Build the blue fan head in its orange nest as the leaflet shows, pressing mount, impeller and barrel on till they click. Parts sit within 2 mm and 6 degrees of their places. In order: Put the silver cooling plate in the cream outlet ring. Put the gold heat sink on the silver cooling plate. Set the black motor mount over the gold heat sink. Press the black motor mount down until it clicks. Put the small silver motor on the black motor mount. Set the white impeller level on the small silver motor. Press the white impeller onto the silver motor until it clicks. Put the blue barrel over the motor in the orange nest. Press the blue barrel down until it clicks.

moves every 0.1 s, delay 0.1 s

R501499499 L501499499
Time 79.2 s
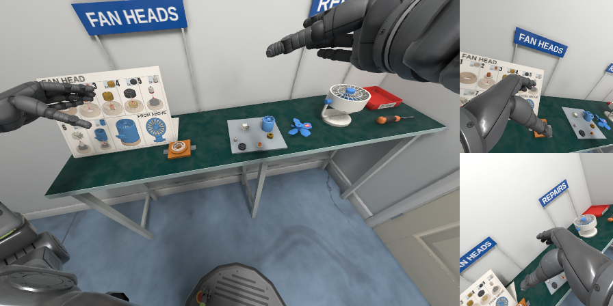C548 R524516324431533564565492575096t515488623i521606624m504606625r487607622l472604602e611539269 L413547331576550541535522409096t515512623i521394624m504394625r487393622l472396602e384602262 E514540

B500499504
B500498513
B501495526
B501493539
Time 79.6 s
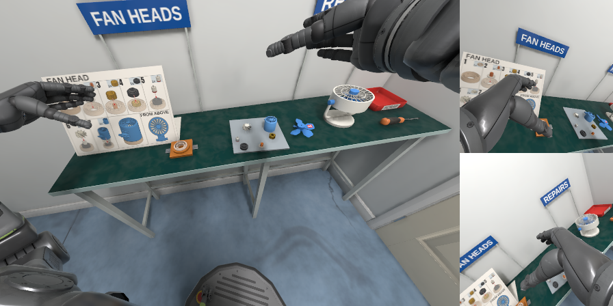C548 R524516324431533564565492575096t515488623i521606624m504606625r487607622l472604602e611539269 L413547331576550541535522409096t515512623i521394624m504394625r487393622l472396602e384603262 E514540

B501491550
B502489560
B503487568
B503487573
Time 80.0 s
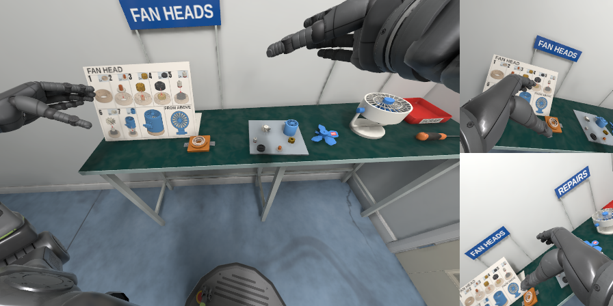C548 R524516324431533564565492575096t515488623i521606624m504606625r487607622l472604602e611539269 L413547331576550541535522409096t515512623i521394624m504394625r487393622l472396602e384603262 E514540

B502486576
B502486577
B502486576
B503487573
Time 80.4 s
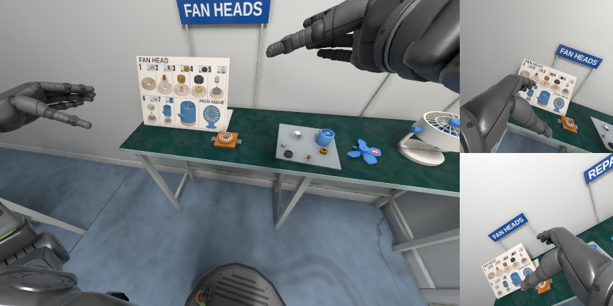C548 R524516324431533564565492575096t515488623i521606624m504606625r487607622l472604602e611539269 L413547331576550541535522409096t515512623i521394624m504394625r487393622l472396602e384603262 E514540

B502488566
B502490558
B502491549
B501493537
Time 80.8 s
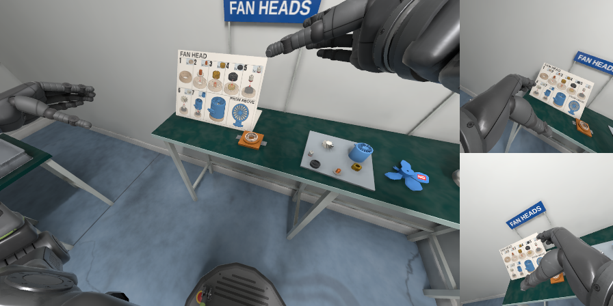C548 R524516324431533564565492575096t515488623i521606624m504606625r487607622l472604602e611539267 L413547331576550541535522409096t515512623i521394624m504394625r487393622l472396602e384603264 E514540

B500495524
B500498512
hold
hold
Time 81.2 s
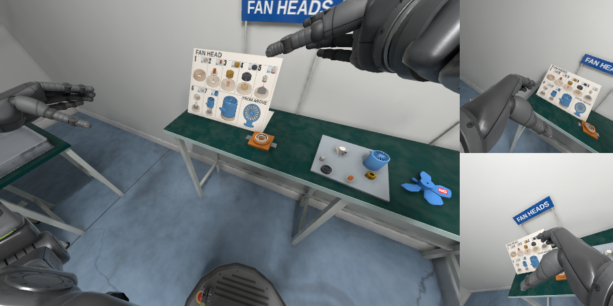C548 R524516324431533564565492575096t515488623i521606624m504606625r487607622l472604602e610539269 L413547331576550541535522409096t515512623i521394624m504394625r487393622l472396602e384603262 E514540

hold
hold
hold
E495499
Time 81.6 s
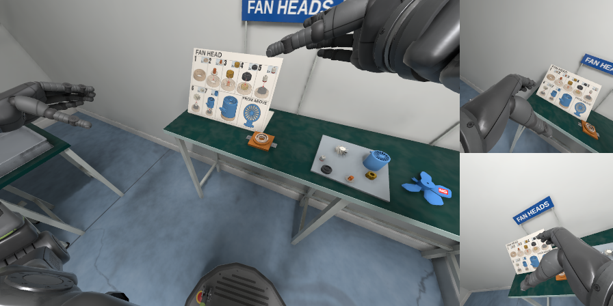C548 R524516324431533564565492575096t515488623i521606624m504606625r487607622l472604602e611539269 L413547331576550541535522409096t515512623i521394624m504394625r487393622l472396602e384603262 E514540

E474495
E441488
E408481
E387476
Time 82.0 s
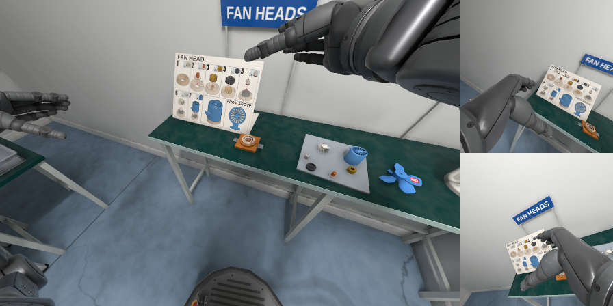C546 R506517326420533550550492586096t515488623i521606624m504606625r487607622l472604602e601539289 L395547312567550555551522417096t515512623i521394624m504394625r487393622l472396602e380603239 E503538

E384476
E400479
E433486
hold
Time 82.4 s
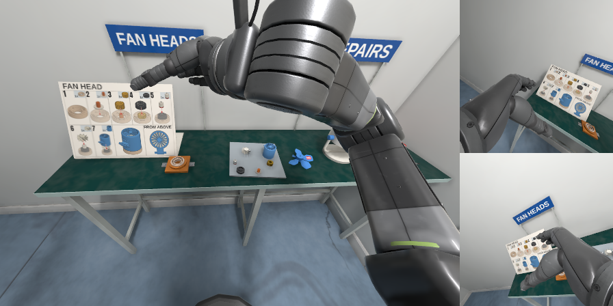C541 R467519320407533514512492599096t515488623i521606624m504606625r487607622l472604602e569541323 L371549264540550577580522444096t515512623i521394624m504394625r487393622l472396602e385605190 E480533

hold
hold
hold
hold
hold
